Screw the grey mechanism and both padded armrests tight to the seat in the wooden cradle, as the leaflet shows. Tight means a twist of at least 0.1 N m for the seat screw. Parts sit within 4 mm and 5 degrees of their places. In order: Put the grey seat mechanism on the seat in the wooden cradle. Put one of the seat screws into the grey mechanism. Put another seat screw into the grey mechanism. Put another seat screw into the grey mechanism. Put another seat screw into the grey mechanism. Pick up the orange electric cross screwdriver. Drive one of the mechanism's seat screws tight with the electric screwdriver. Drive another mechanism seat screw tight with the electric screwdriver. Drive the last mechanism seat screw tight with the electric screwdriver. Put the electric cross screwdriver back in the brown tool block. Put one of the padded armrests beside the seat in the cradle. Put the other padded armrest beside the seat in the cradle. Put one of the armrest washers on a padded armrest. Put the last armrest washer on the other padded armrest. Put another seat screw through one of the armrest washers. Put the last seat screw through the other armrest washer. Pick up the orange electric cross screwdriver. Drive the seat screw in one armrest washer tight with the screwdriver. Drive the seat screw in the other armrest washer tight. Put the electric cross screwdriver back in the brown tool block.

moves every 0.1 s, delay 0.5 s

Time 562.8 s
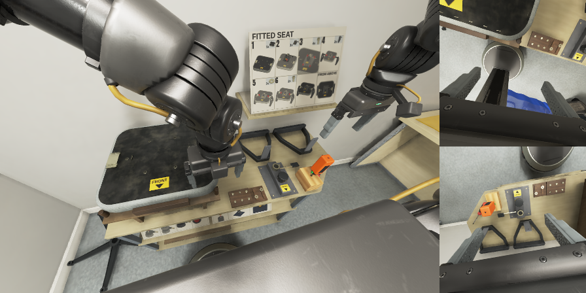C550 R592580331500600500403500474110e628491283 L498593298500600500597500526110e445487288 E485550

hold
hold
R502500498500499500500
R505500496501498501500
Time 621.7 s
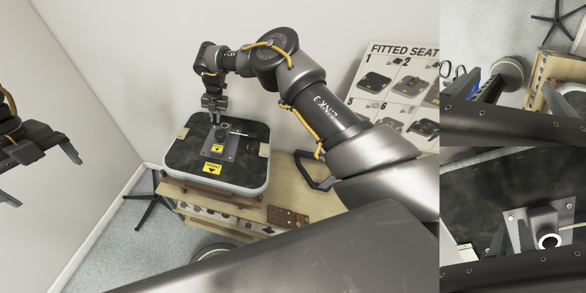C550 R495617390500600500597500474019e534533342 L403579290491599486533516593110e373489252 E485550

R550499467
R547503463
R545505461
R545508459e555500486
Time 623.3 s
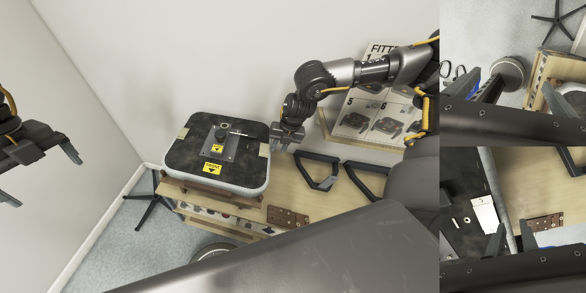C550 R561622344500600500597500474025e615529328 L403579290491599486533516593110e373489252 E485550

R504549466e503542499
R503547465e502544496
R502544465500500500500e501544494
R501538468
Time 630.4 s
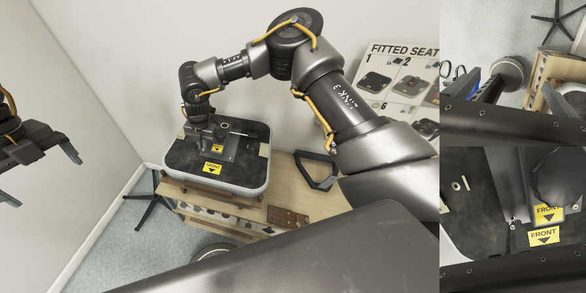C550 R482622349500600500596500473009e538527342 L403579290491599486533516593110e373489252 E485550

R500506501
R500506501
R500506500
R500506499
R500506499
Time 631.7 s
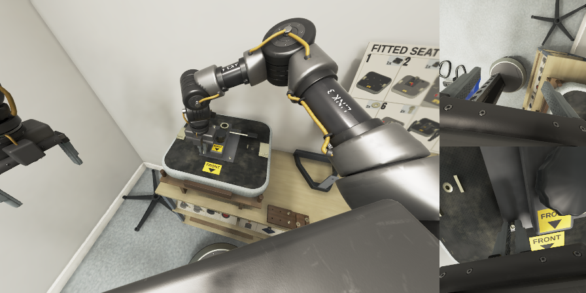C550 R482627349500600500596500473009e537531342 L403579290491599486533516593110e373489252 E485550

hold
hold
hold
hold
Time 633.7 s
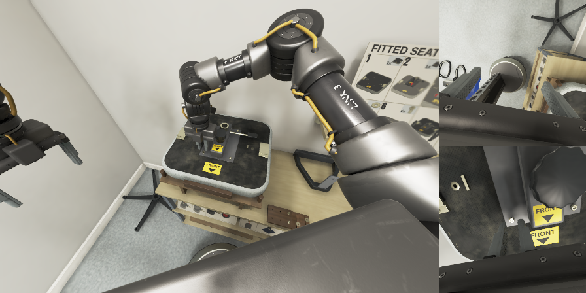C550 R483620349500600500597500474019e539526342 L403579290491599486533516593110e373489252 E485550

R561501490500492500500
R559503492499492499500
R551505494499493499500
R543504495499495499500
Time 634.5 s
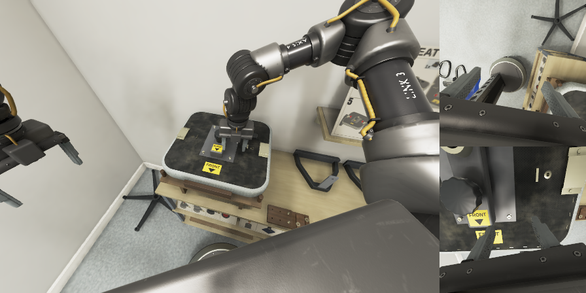C550 R516614342500600501600501492065e573519342 L403579290491599486533516593110e373489252 E485550

hold
hold
hold
B500500497
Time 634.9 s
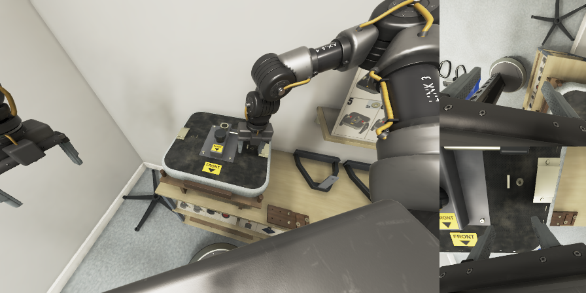C550 R530615340499600500600501498065e586520339 L403579290491599486533516593110e373489252 E485550

B500500488
B500500474
L501500501 B500500461
B500500448
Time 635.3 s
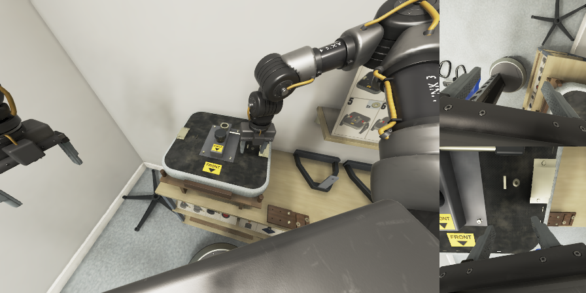C550 R531615340500600500600500498065e587520339 L403579290491599486533516593110e373489252 E485550

R503500500 L503499501 B500500438
B500500431
L501499500 B500500425
B500500422
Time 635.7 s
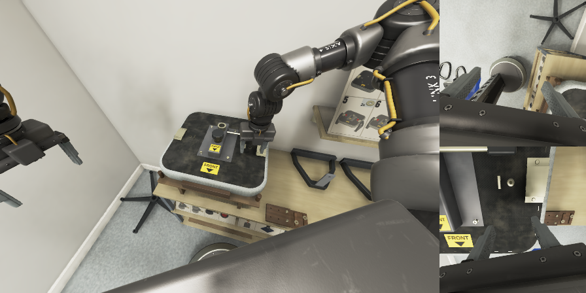C550 R531615340500600500600500498065e587520339 L403579290491599486533516593110e374489252 E485550

B500500422
B500500424
B500500429
B500500436
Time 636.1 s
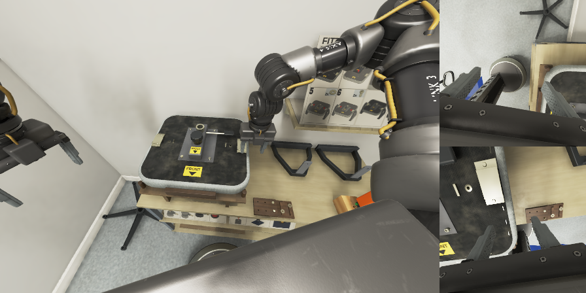C550 R532615340500600500600500498065e587520338 L403579290491599486533516593110e373489252 E485550

B500500446
B500500457
R499500500 B500500470
R498500500 B500500483
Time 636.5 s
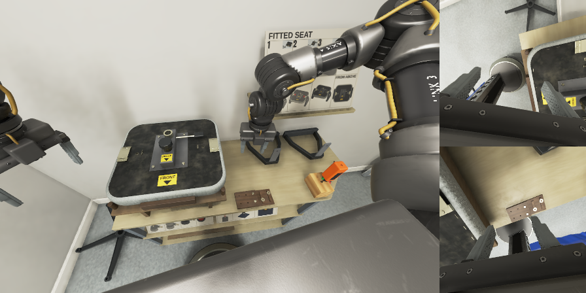C550 R532615340500600500600500498065e587520338 L403578290491599486533517593110e373489252 E485550

L498501498
hold
hold
hold
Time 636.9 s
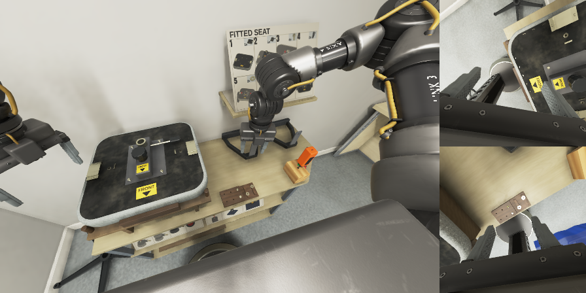C550 R531615340500600500600500498065e587520338 L403578290491599486533517593110e373489252 E485550

R500500500
hold
hold
hold
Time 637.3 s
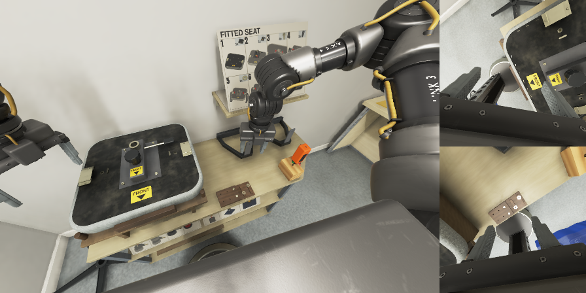C550 R531615340500600500600500498065e587520339 L403579290491599486533517593110e373489252 E485550

R509501503500498500500
R521502506500497500500
R537504511500495500500
R547506514500493500500
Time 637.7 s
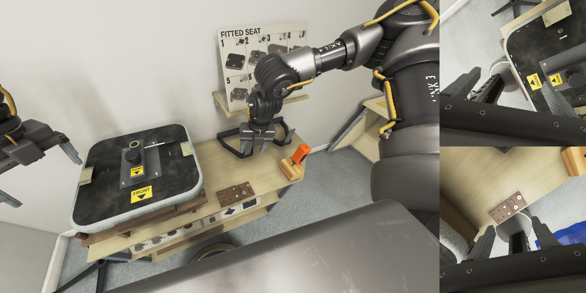C550 R531615340500600500600500498065e587520339 L403579290491599486533516593110e373489252 E485550

R554507517500492500500
R556507518500491500500e546510479
R557507518500491500500e542509477
R556507518500491500500
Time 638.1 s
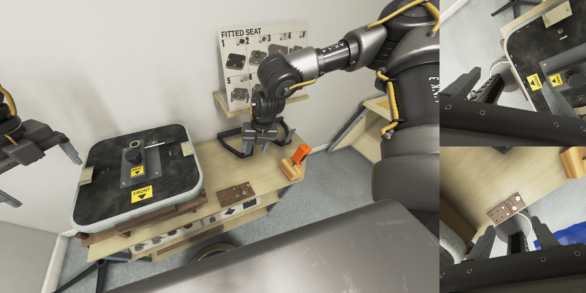C550 R535615341500600500600500500065e591521338 L403579290491599486533516593110e374489252 E485550

R556507517500492499500
R556507517501491499500
R555507517501491499500
R553507516500492500500
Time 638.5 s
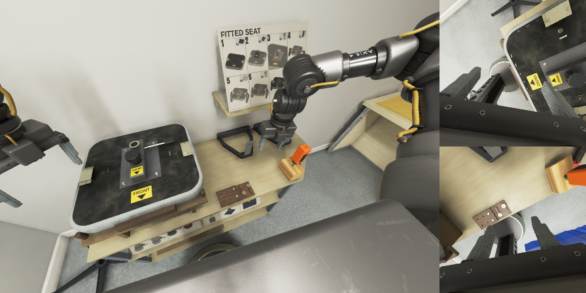C550 R554618347499600500600501510065e608525331 L403579290491599486533516593110e373489252 E485550

R547505515500493500500e518507484
R539504513500494499500e513504488
R528503510501495499500e507502493
R520502506
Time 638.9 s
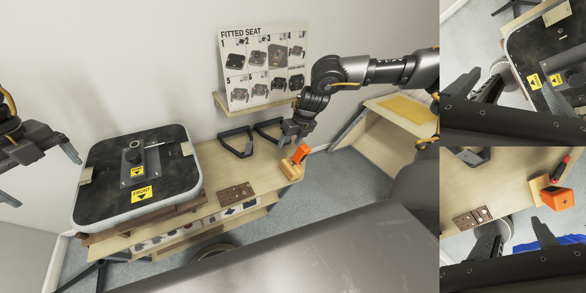C550 R576620354500600500598500522065e623530322 L403579290491599486533516593110e373489252 E485550

R510501503
R504500501
R500500500500499500500
hold
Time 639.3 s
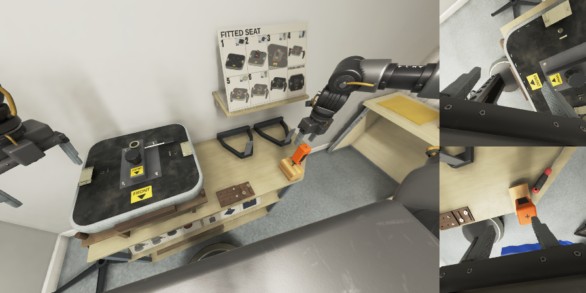C550 R594623360499600500595501531065e630533316 L403579290491599486533516593110e373489252 E485550

hold
hold
R501509498
R502520497500499499500
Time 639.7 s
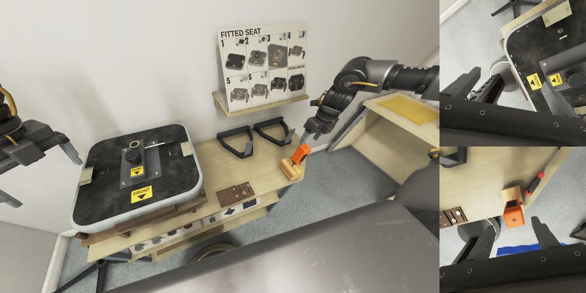C550 R600624362500600500594500534065e632534314 L403579290491599486533516593110e373489252 E485550

R503534496500498499500e502521503
R502541498e503527503
R502542498e501530504
R500538500e500526504
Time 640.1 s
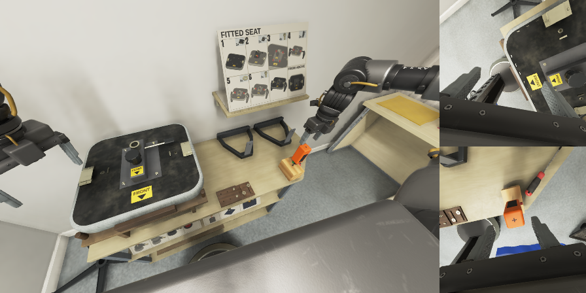C550 R600624362500600500594500534065e632534314 L403579290491599486533516593110e373489252 E485550

R500530500e498520504
R500525500
R499519500
R500515499
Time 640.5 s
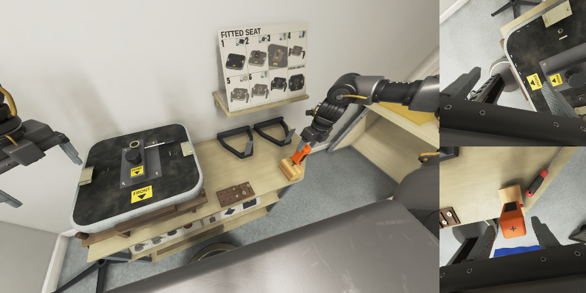C550 R601637361501600500593500536065e632541316 L403579290491599486533516593110e373489252 E485550

R500509500
hold
hold
R500499499500499500460
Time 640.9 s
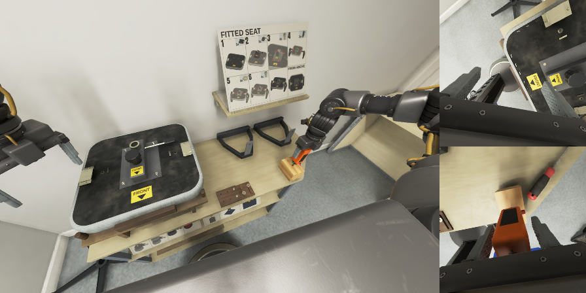C550 R601649361501600500593500536065e631549318 L403579290491599486533516593110e373489252 E485550

R500499499500499500460
R500500500500500500460
R500500500500500500460
R500500500501500500490
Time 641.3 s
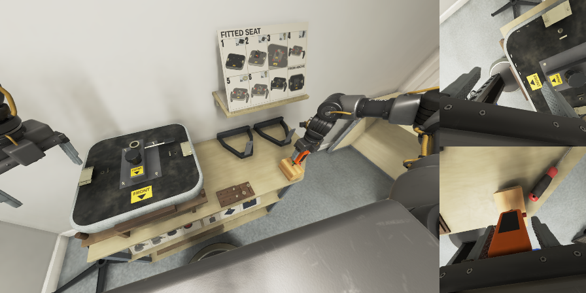C550 R601652361501600500593499536065e631551318 L403579290491599486533516593110e373489252 E485550

R500500500501500500490
R500500500500500500490
R500500501500500500500
hold
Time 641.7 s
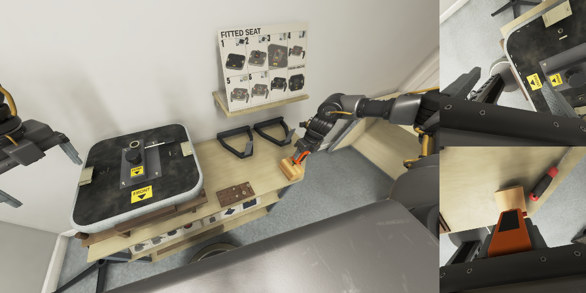C550 R601652361500600500593500537042e631551318 L403579290491599486533516593110e373489252 E485550

hold
hold
hold
R500489500
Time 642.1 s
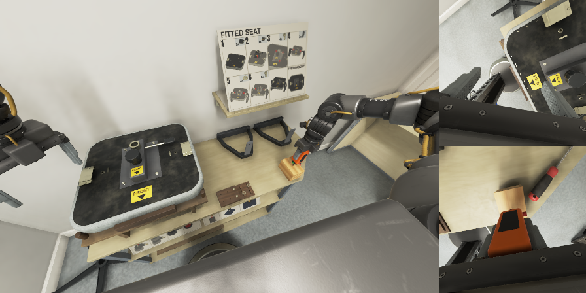C550 R601652361500600500593500537042e631551318 L403579290491599486533516593110e373489252 E485550

R500477500
R500465500
R500460500
R499459499
R497461499500501500500
R490462501500504500500
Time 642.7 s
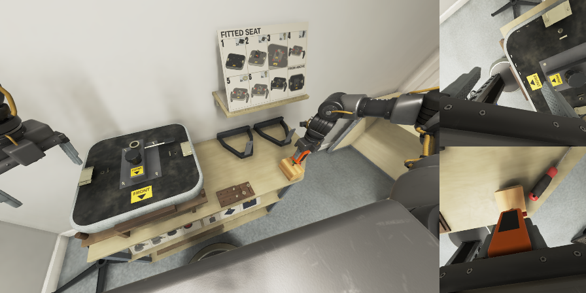C550 R601650360500600500593500537042e631550318 L403579290491599486533517593110e373489252 E485550

R480461502499508500500e490476507
R468458502499511500500e482468513
R459455503500513500500e476460515
R455454503500514500500e473462516
